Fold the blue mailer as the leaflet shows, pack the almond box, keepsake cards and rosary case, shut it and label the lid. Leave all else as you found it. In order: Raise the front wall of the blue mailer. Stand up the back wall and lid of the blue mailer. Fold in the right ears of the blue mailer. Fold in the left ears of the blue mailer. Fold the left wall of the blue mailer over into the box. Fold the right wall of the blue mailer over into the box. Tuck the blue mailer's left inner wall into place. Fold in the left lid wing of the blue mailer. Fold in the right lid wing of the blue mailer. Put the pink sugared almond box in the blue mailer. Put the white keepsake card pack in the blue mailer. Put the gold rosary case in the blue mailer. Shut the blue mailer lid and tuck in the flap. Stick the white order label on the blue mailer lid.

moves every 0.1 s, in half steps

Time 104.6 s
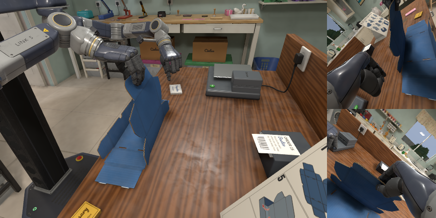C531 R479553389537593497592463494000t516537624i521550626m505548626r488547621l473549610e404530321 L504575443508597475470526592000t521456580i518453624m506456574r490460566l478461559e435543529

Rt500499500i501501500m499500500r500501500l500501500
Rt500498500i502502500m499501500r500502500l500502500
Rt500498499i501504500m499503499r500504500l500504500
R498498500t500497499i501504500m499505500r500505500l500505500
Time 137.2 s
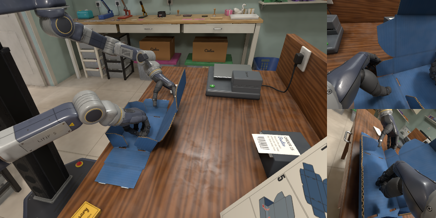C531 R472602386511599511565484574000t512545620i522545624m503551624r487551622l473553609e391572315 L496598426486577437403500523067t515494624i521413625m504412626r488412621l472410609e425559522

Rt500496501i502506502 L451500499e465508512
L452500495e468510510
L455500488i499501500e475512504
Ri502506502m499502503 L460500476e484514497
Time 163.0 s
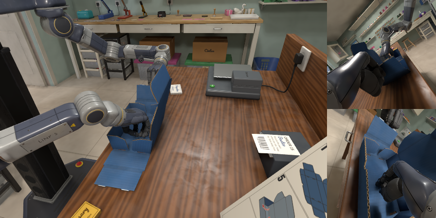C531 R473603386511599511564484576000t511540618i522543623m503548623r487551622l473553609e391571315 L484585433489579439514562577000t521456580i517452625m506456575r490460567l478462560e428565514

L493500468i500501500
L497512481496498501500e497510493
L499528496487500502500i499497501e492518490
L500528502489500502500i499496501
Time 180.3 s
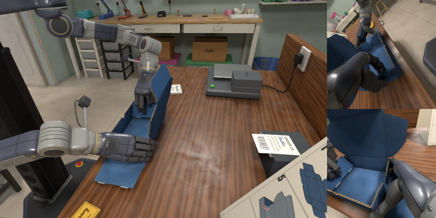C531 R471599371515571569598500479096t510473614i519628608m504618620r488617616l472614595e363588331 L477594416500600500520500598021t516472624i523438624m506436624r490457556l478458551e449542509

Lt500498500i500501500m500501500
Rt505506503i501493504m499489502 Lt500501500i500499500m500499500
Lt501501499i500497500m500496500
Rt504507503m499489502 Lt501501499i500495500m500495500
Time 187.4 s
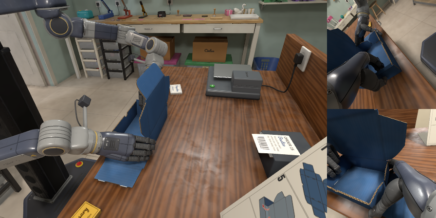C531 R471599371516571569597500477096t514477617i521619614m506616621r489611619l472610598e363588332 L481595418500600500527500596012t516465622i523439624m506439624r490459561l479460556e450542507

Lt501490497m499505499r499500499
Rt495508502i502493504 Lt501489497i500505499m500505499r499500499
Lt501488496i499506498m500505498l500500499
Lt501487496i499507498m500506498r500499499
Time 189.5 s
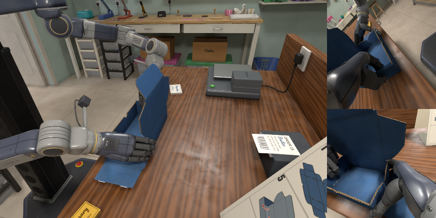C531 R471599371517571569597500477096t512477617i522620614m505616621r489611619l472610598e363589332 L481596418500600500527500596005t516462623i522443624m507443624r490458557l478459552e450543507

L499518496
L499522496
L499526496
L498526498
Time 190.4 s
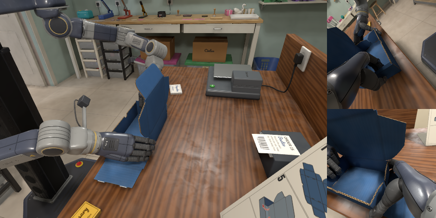C531 R471599371517571569597500477096t512477617i522620614m505617621r489611619l472610598e363589332 L480598418500600499527500596004t515464623i524446623m505446622r490457556l478458551e450544507

Rt499507502 L500530502t502482494m500505499
L500532502t501483494i499505499m500504499
L499534504t501483494
Li499504499
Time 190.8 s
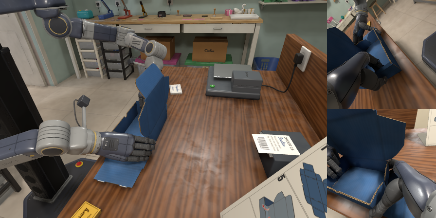C531 R471599371517571569597499477096t513477617i522620614m505617621r489611619l472610598e363588332 L481598418502600499527500596005t516466623i523446624m506446623r490457554l478458551e450544507

Lt501484495m500503499
Li499503498
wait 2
Lt500492498i500502500m500501500r500500501
L499530506501500506500t500499500i500500501m500499500
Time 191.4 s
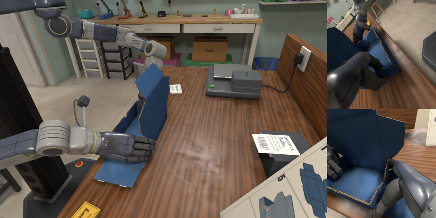C531 R471599371517571569597499477096t513477617i522620614m506617621r489611619l472610598e363588332 L481598417503600499528500596006t516467624i523446624m506446623r490457553l478458551e450544507

Lt500501500i500499500m500498500r500500501e501508494
Lt500501499i500497500m500497500
Lt500502499i500496500m500496500r500500501
Lt500506500i500490501m500491501r500501505l500501501
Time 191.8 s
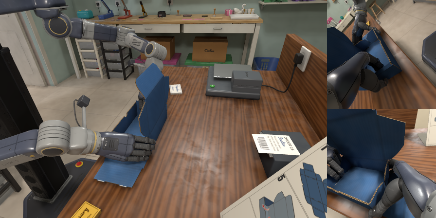C531 R471599371517571569597499477096t513477617i522620614m506616621r489611619l472610598e363589332 L481599417502600499528500596016t516472624i523442624m506442623r491457551l478458551e450544506

L500524510t499512500i501482501m500484502r499501510l501503503
Lt499511500i501482500m500486502r499502515l501502506
Lt499505500i501491500l501502505
Li500499500r500501517l500500502
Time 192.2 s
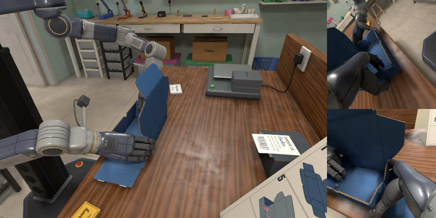C531 R471599371517571569597499477096t513477617i522620614m506616621r489611619l472610598e363589332 L481599417502600499528500596042t515482624i524424625m506426625r490459556l478461556e450544506

Lt500499500r500500517l500500502
Lt500499500l501500502
L499520508r499499515l501500502
L499504508r499498515l501500502
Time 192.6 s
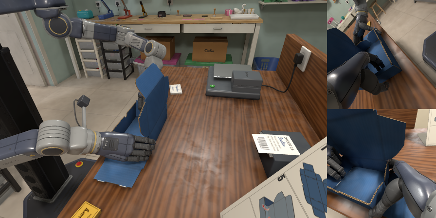C531 R471599371517571569597499477096t513477617i522620614m506616621r489611619l472610598e363589332 L481598418503600499528500596041t515481624i523425625m506426625r490461562l478461559e449544507

L501486508r499498516
L501470506r499496515
L499454506r500496511e508470503
L497440508r501501496
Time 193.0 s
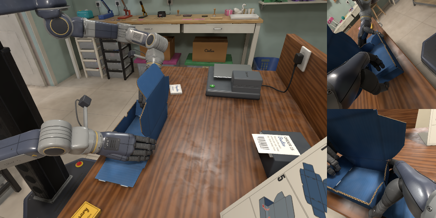C531 R471599371516571569597500477096t513477617i522620614m506616622r489611619l472610598e363589332 L481589419500600500528500596041t515481624i523425625m506426625r489457579l479461560e450540508

L497450508r501503489
L499476504r500502489
Lr500501494
Lr500500498
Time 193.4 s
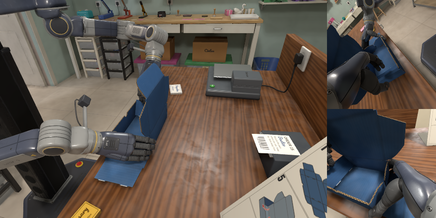C531 R471599371516571569597500477096t514477617i522620614m506616622r489611619l472610598e363589332 L481584420500600500528500596041t515481624i523425625m506426625r490460567l479461560e451537509

Lr500500499
L498508502t500496500i500504500m500505500
L496518499
L496526499t500496500i500504500m500505500
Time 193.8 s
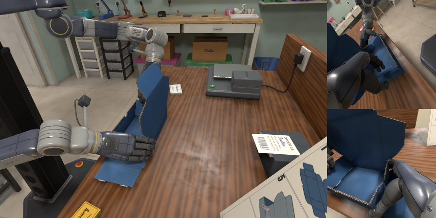C531 R471599371516571569597500477096t514477617i522620614m506616622r489611619l472610598e363589332 L481587419500600500528500596033t515478624i523429625m506430625r490460566l479461560e451538508

L498528500t500496500i500504500m500505500
L498528500i500504500m500505500
L496528497t500497500i500504500m500505500e498508498
L496522499t500496500i500504500m501500500
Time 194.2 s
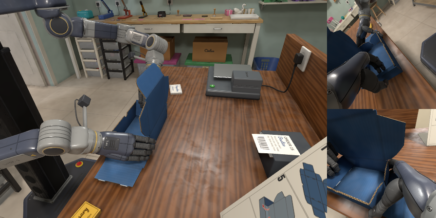C531 R471599371516571569597500477096t514477617i522620614m506616622r489611619l472610598e363588332 L481593419500600500528500596025t515474624i523434625m506435625r490460566l479461560e450541508

Li500504500
Lt500496500i500499500m500499500
Lt500496500
Lt500496500
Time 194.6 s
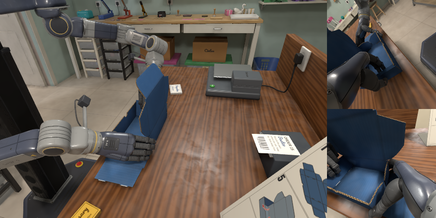C531 R471599371516571569597499477096t513477617i522620614m506616622r489611619l472610598e363588332 L480594419500600500528500596021t515469624i524433625m506433625r490460566l479461560e450541508

Lt500496500
Lt500496500i500499500
hold
Lt500501500
Lt501491497i499506499m500506498r500500498l500500499
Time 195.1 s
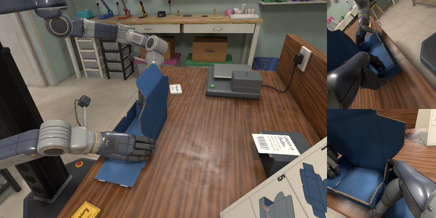C531 R471599371516571569597500477096t513477617i522620614m506616622r489611619l472610598e363588332 L480594419500600500528500596019t515466624i524432625m506433625r490460566l479461560e450541508

Lt502479492i499511497m500512496r500500497l500500497
Ri500492504r499498501 Lt503471487i498515496m499515494r500500497
L498500500500498500500t503474488r500500497l501500497
Lt503478490i499510497m499511495r500500497
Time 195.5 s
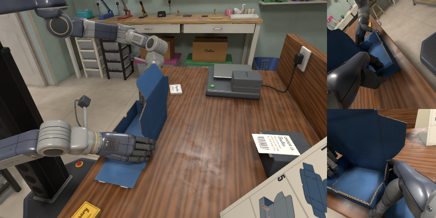C531 R471599371516571569597500477096t512477617i521620614m506616621r489611619l472610598e363588332 L481594420500600500527500596004t515458622i523439624m506439624r490460562l479461556e450541508

Li499510497m500512495r500500497l501499498
L497500495i499511496r500500497l500500498
L497506495l500500498
L497512495r500499497l500500498
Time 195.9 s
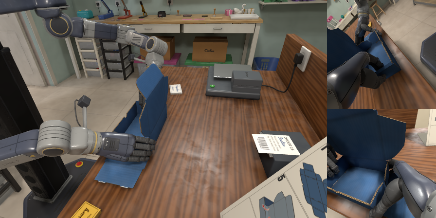C531 R471599371516571569597500477096t512477617i521620614m505617621r489611619l472610598e363588332 L481595419500600500527500596004t515458622i523440624m506440624r490460559l479460553e450542508

L497516495
L497522495
L497526495t503477489i499509497r500499499l500499499
L497530495
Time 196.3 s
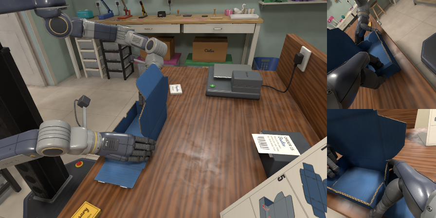C531 R471599371516571569597500477096t512477617i521620614m505617621r489611619l472610598e363588332 L480596419500600499527501596004t515459622i523441623m506441623r490459557l479459552e449543508

L497532495
L497528495r499499499l500499499
L496532497
L496534497
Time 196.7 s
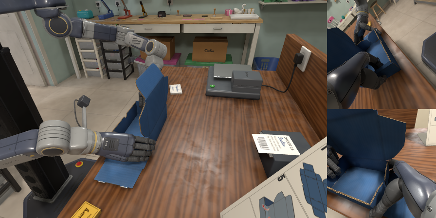C531 R471599371517571569597500477096t512477617i521620614m505617621r489611619l472610598e363588332 L481597419501600499527501596004t516461623i523442623m506442622r490457555l478458551e449544507

L496536499
L498536500
L498536500
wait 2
Lt502477490i499505498m499505498r500500501
Lt502480492i499503499m499504499
Lt502481492m500503499
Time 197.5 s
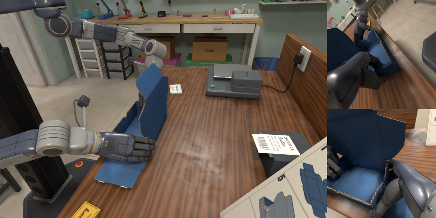C531 R471599371517571569597500477096t512477617i521620614m505617621r489611619l472610598e363588332 L481598418502600499527501596004t516462623i523443623m506443622r490457554l478458550e449544507

Lt501483493i499502499
Lt501483494i500501500r500500502
Lt501484494m500502500
hold
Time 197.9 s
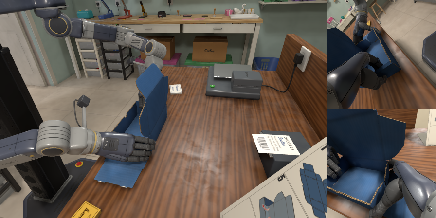C531 R471599371517571569597499477096t512477617i521620614m505617621r489611619l472610598e363588331 L481598418503600499527500596005t516463623i523442623m506443622r490457553l478458550e449544507

hold
Lt500492498i500501500m500501500r500500501
Lt499500500i499500500m500500499r500500501
Lt500501500i500498500m500499500r500500501
Lt500501499i500497500m500497500r500500501
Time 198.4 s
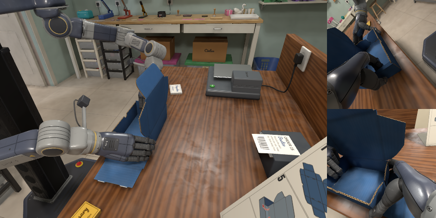C531 R471599371517571569597499477096t513477617i522620614m506617621r489611619l472610598e363588331 L481598417503600499527500596011t516467624i522441623m506442622r490457552l478458550e449544507

Lt500501499i501495500m500495500
Lt500507499i501491501m500491501r500501504l500501501
Lt500508500m500492502r500502509l501502505
Lt500508500i500495501m500494502r499500512l501501504
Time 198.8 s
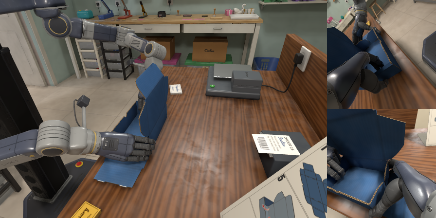C531 R471599371517571569597499477096t513477617i522620614m506617621r489611619l472610598e363588332 L480599417503600499528500596028t516475624i524432624m506433624r490458552l478460553e449544507

Lt499504500i500497501m500497501r499500517l501502504
Lt500501501m500498501r499501516l501501504
Lt500499501r500501515l501501504
Lr500500515
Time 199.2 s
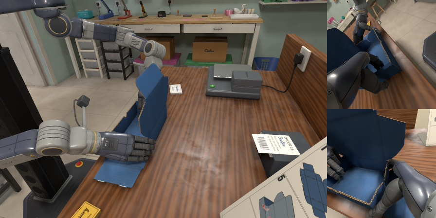C531 R470599371517571569597499477096t513477617i521620614m505617621r489611619l472610598e363588332 L480598418503600499527501596032t515477625i523430625m506430625r490459558l479461558e449544507

L499526508r500499515
L499518508r500499515
L499510506r499498516l500500501
L499504504r499497517e507492495
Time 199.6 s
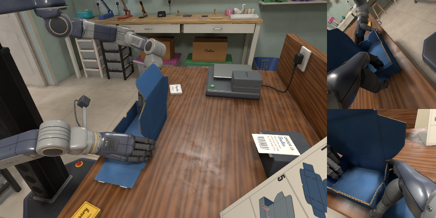C531 R471599371517571569597500477096t512477617i521620614m505617621r489611619l472610598e363588332 L480596419502600499527501596031t515476625i523430625m506430625r490461567l479461560e449544508

L498496502r499496515
L498492500r500496512
L496492497r500497507
Lr500498502
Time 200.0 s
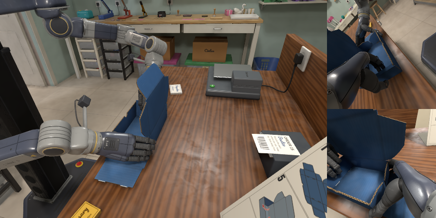C531 R471599371516571569597500477096t513477617i521620614m505616622r489611619l472610598e363589332 L480595419500600500527500596031t515476625i523430625m506430625r490457579l479461560e450542508

L498498500r500502493
Lr500503489
Lr500502491
Lt500494500i500504500m500505500r500501494
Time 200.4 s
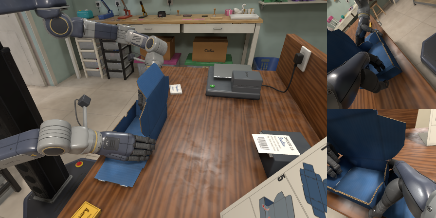C531 R471599371516571569597500477096t513477617i521620614m505616622r489611619l472610598e363588332 L480594419500600500527500596031t515476625i523430625m506430625r490460568l479461560e450542508

L500502502
L500504502t500494500i500504500m500505500
Lt500495500i500504500m500501500
Lt499495500i500504500m500499500
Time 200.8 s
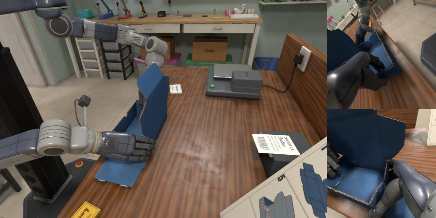C531 R471599371516571569597500477096t513477617i521620614m506616622r489611619l472610598e363588332 L481595419500600500527500596019t516468625i524435625m506435625r490460566l478461560e450542508

Lt499495500i500499500m500499500
Lt500495500
Lt500497499i500502500m500502500
Lt501494498i499506499m500504499r500500498l500499498
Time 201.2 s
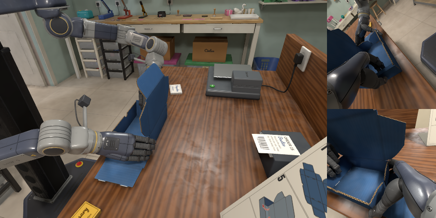C531 R471599371516571569597500477096t513477617i521620614m506616622r489611619l472610598e363588332 L481595419500600500527500596016t515466625i524435626m507434626r490460566l478461560e450542508

Lt501490496i499508498m500506498r500500497l501500497
Lt501490496r500500497l501499497
Lt501490497i500506499m499504499r500500497l501499497
Lr500500497
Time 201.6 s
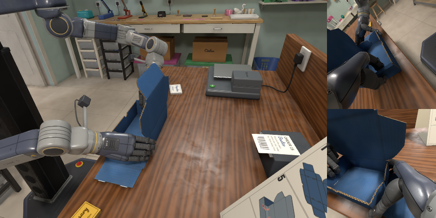C531 R471599371516571569597500477096t513477617i521620614m506616622r489611619l472610598e363588332 L481595419500600500527500596010t515463624i524439625m506438625r490460562l479460556e450542508

Lr500500497l500500498
Lt501491497i499505498m500503499r500500497l500500498
Ll500499498
L498502500t501490497r500499497l500499498
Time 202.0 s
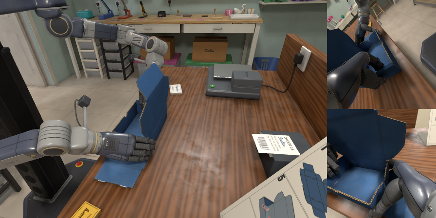C531 R471599371516571569597500477096t513477617i521620614m505616622r489611619l472610598e363588332 L481595419500600500527500596008t515462624i523440625m506439624r490460559l478459553e450542508

L498506500i499504499l500499498
L498508500
L498508500t500491497r500499499l500499499
L498510500
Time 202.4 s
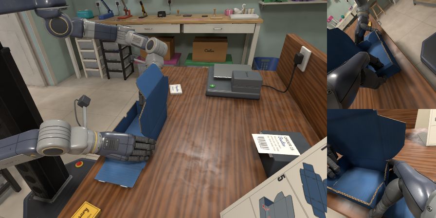C531 R471599371516571569597500477096t512477617i521620614m505617621r489611619l472610598e363588332 L481596419500600500527500596006t515462623i523441624m506440624r490459557l478458551e449543508

L498512498r500499499
L498514498r500499499
L498512500r500499499
L498514500
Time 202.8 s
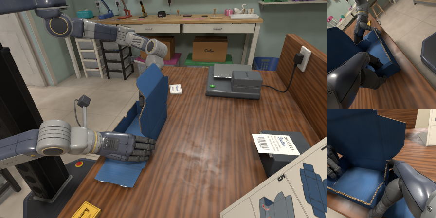C531 R471599371516571569597500477096t512477617i521620614m505617621r489611619l472610598e363588332 L481597419500600500527500596006t515462623i523441624m506441624r490457555l478458551e449543508

L498516500
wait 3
Lt500494498i500501500m501500500r500500501
Lt500498500m501500500
Lt500501500i500499500m500499500r500500501
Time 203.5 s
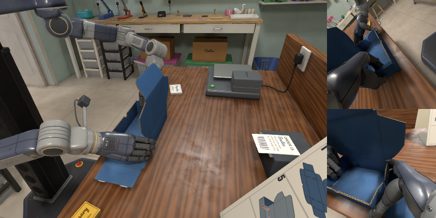C531 R471599371516571569597500477096t512477617i521620614m505617621r489611619l472610598e363588332 L481598419501600499527500596007t515463624i523441625m507441624r490457554l478458551e449544507

L498514502t500502500i500498500m499497500r500500501
Lt500502499i500496500m499496500
Lt500504499i500495500m500495500
Lt500509500i500491500m500494501r500503504l500500503
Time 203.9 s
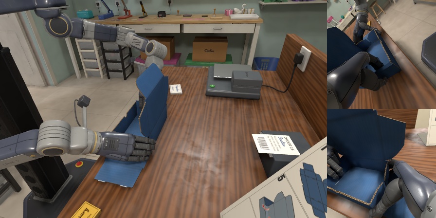C531 R471599371517571569597499477096t512477617i521620614m506616621r489611619l472610598e363588332 L481598418501600499527500596016t515468624i523437625m506436624r490457554l478458551e449544507

Lt500510500r499502507l501502505
Lt500506501m500497501r499503512l501502506
Li501500501r500501513l500501503
Ll500500502
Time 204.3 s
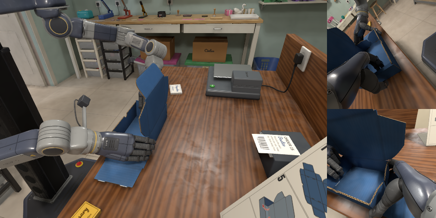C531 R471599371517571569597499477096t513477617i521620614m506616621r489611619l472610598e363588332 L481597418501600499527501596031t515476624i523430625m506432625r490460560l478460557e449544508

Lm500499500r500500510l500500502
L499514504r500499510
L499508504r499499511
L497500504r499499511
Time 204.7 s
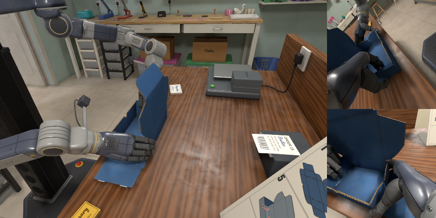C531 R471599371517571569597499477096t512477617i521620614m505616621r489611619l472610598e363588332 L481597419501600499527501596031t515476625i524431626m506431625r490461565l478460559e449544508

L498494502r499498510l501501501
Rt499507502i502492504m499483503r498498501 L498492502e507488497
L498494502r500497504
Lr500497503
